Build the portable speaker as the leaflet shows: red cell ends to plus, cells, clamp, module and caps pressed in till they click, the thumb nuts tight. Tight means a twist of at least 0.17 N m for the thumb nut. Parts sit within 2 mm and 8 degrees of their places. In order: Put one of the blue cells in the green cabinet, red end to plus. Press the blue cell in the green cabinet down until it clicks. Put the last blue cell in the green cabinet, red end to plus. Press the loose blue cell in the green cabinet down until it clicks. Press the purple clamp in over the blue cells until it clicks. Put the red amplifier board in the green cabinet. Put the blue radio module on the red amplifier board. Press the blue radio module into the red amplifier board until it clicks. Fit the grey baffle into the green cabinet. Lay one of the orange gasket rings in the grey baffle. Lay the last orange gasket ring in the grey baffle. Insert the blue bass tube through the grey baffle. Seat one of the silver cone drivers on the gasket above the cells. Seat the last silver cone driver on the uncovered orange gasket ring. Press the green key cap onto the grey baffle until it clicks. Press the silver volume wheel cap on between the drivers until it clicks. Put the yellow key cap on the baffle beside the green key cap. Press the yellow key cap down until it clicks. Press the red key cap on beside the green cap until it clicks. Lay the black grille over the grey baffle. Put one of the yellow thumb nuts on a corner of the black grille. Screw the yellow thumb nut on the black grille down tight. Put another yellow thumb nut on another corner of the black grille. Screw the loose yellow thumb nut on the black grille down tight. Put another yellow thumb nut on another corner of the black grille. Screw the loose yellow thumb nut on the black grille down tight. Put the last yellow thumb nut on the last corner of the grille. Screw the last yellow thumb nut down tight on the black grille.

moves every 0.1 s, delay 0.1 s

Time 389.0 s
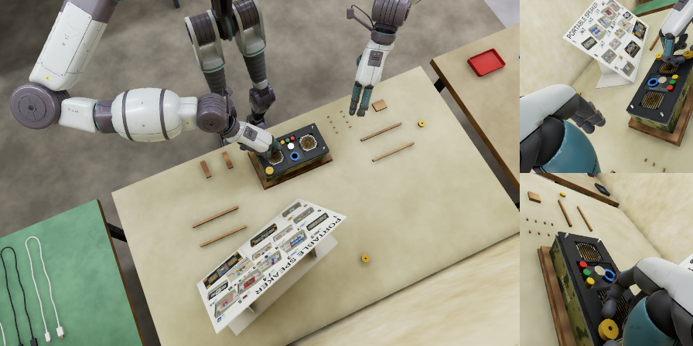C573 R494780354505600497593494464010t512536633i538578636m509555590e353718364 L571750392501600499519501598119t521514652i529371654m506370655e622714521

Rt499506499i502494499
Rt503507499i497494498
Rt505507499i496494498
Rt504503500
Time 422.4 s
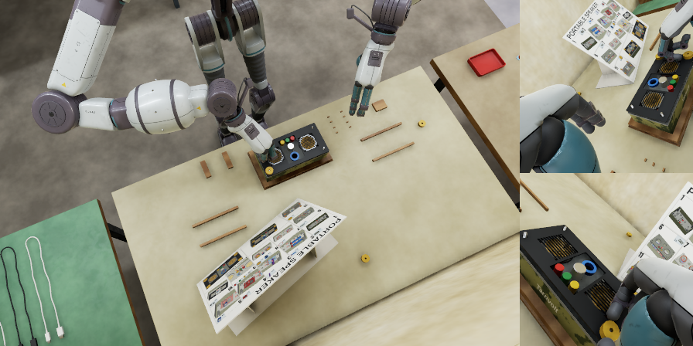C573 R494780355500600500570500429011t524536634i526580636m509554593e360728366 L571750392501600499519501598119t521514652i529371654m506370655e622714521

Rt500498500i500495500
Rt500502498i500496498
Rt501511495i502490494m500500497
Rt502519491i503484490m500499496
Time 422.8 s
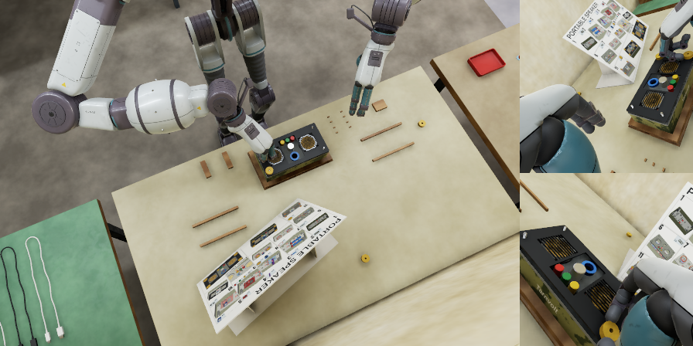C573 R494780354500600500570500429010t524535633i526577636m509554593e360728366 L571750392501600499519501598119t521514652i529371654m506370655e622714521

Rt503520491i504482490
Rt502520492i504481490m500500496
R500499500499501500500m500500496
R500499500499507500500m500500496
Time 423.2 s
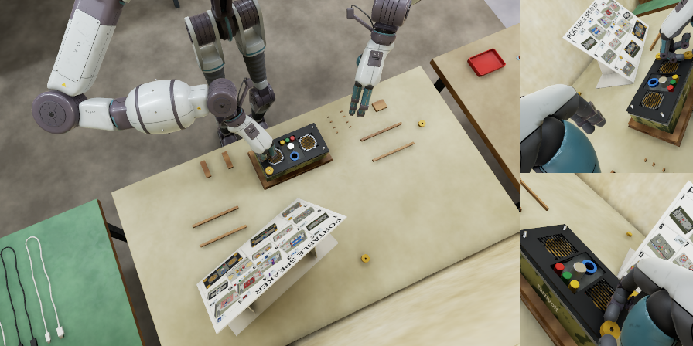C573 R494780355500600500570500428005t522538632i532574635m509554587e360729366 L570750392501600499519501598119t521514652i529371654m506370655e622714521

R501498500500514500500t505519491m500500496
R501498500500518500500
R500499500499519500500t507519492i496483490m500500496
R500499500499519500500e517517503
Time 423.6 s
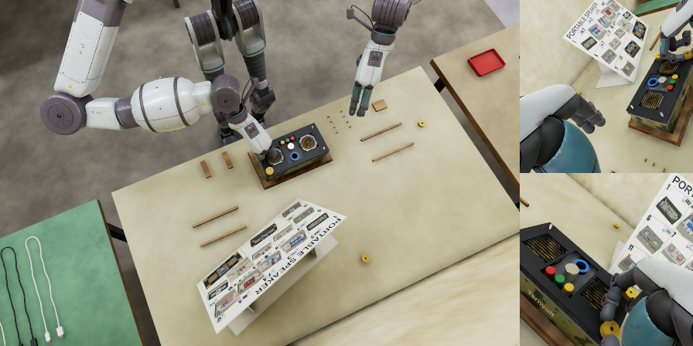C573 R494780355500600500557500418004t520540632i534573635m509554583e363734367 L570750392501600499519501598119t521514652i529371654m506370655e622714521

R500499500500519500500t508518491i497482489m500501497
R500499500500519500500t508517492i498483490
R500499500499519500500t508518491i499482489m500502498
R500499500499518501500t507519490
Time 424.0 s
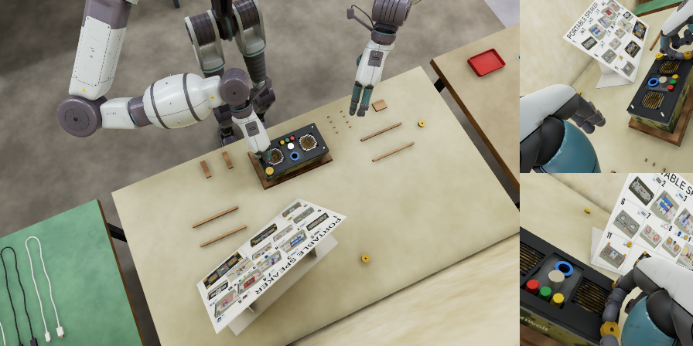C573 R494780355501600500528500404006t523538633i527575636m509555579e373743370 L571750392501600499519500598119t521514652i529371654m506370655e622714521

R499499501499517501500
R500499501499511500500
hold
hold
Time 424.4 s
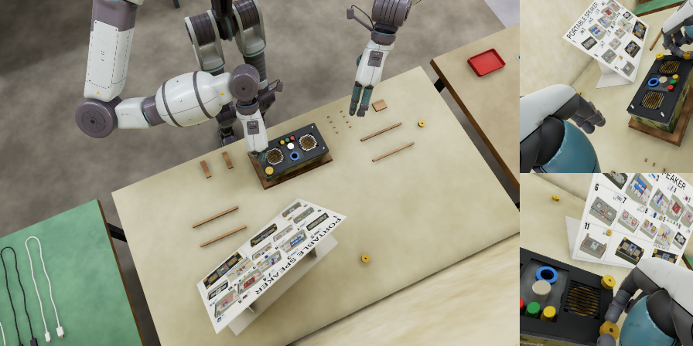C573 R493780355501600500508500400007t526538633i527575636m509556578e378748372 L571750392501600499519501598119t521514652i529371654m506370655e622714521

hold
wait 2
R501498500
hold
Rt503520491i504481488
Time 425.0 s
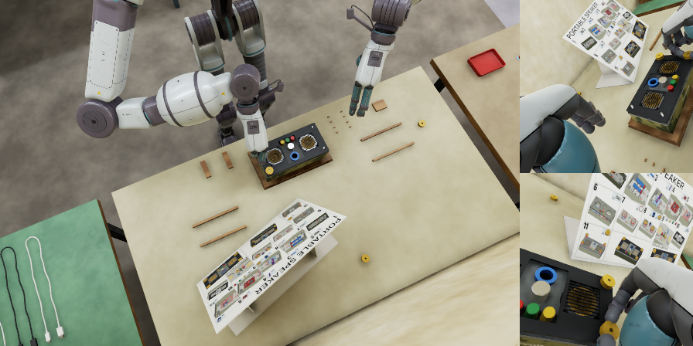C573 R494780355500600500509500400007t526538633i526575636m509556578e379748372 L571750392501600499519500598119t521514652i529371654m506370655e622714521

hold
hold
Rt501510496i502490495
Rt500500499i500499500
Rt500499500i500501500
